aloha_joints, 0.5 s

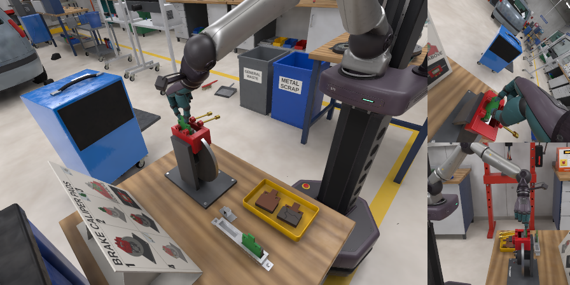R joints 0 48 -17 68 -29 56 85, 651 -212 1086, -3 -2 -100, 15 -99 1, 7, tips 16 31 124, 16 60 126, 6 45 63, -10 42 56, -22 41 51. Torso joints 792. Base. Camera 905 360 1450, -42 -68 -61, -81 58 -10
[0.008, 0.844, -0.295, 1.191, -0.498, 0.985, 1.478, 0.07, 0.016, 0.031, 0.124, 0.016, 0.060, 0.126, 0.006, 0.045, 0.063, -0.010, 0.042, 0.056, -0.022, 0.041, 0.051, 0.792, 0.000, 0.000, 0.000]

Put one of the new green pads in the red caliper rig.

[0.005, 0.863, -0.299, 1.200, -0.499, 0.961, 1.495, 0.16, 0.016, 0.025, 0.124, 0.016, 0.066, 0.126, 0.006, 0.045, 0.063, -0.010, 0.043, 0.056, -0.022, 0.041, 0.051, 0.792, 0.000, 0.000, 0.000]
